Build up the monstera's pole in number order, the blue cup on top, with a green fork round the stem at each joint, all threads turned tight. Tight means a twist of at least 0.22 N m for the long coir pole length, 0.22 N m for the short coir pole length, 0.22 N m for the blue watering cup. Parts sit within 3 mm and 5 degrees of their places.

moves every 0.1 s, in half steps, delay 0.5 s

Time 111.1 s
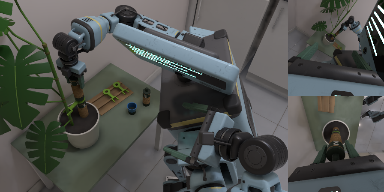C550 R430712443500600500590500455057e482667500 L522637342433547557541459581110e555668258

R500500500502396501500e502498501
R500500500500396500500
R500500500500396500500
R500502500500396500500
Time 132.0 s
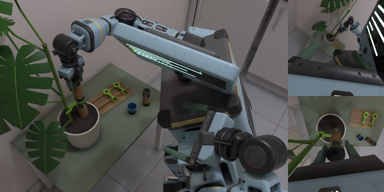C550 R430713443500600500524500597056e481671500 L522637342433547557541459581110e554668258

R498500499500500500484
hold
hold
R500500500500500500494
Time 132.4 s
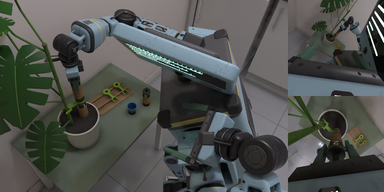C550 R430713443500600500469500595056e481672500 L522637342433547557541459581110e554668258

R500500500500508500500
R500500500500544500500
R500502500501582498500e503492502
R500502500501600498500
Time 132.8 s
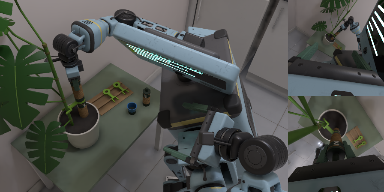C550 R430713443500600500468500595044e481672500 L522637342433547557541459581110e554668258

R500502500500604497500
R500502500498604499500
R500502500498604499500
R500502500498602499500
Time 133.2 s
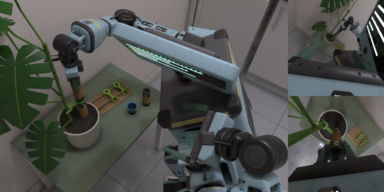C550 R430713443500600500490500600044e481671500 L522637342433547557541459581110e555668258

R500502500498604499500
R500502500498604499500
R500502500498604499500
R500502500498602499500e502492501
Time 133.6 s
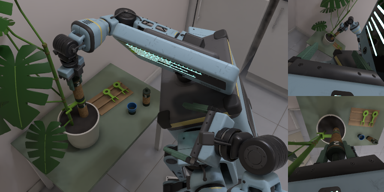C550 R430714443500600500563500577044e481670500 L522637342433547557541459581110e555668258

R500502500498596499500
R500502500498562499500
R500500500498522499513
hold
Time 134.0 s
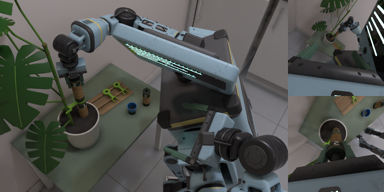C550 R430714443500600501599500510044e481669500 L522637342433547557541459581110e555668258

R500500500
hold
R500500500500492500500
R500500500500454500500
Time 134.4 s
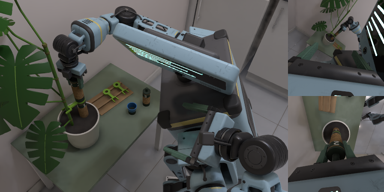C550 R430714443500600501590500456046e482668500 L522637342433547557541459581110e555668258

R500500500500414500500
R500500500499396502500
R500500500499398502500
R500500500500436500500
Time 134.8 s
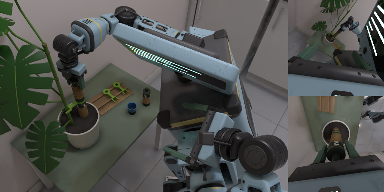C550 R430714443500600500590500456057e482668500 L522637342433547557541459581110e555668258

R500500500500478500500
hold
R500500500500500500483
hold
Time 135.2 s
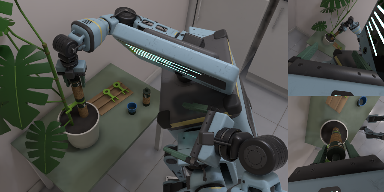C550 R430714443500600500598500517057e481670500 L522637342433547557541459581110e555668258

hold
hold
R500500500500508500500
R500500500500546500495
